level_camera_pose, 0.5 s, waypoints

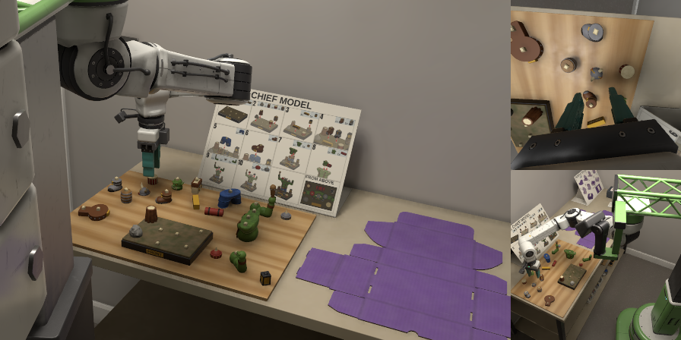R -233 717 1472, 0 100 -1, 11 1 99, 47. Base. Camera 1651, 3 43 90, 100 -7 0
R442679618500600499511501599047 B500500500

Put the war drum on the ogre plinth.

R439687637500600500517500599047
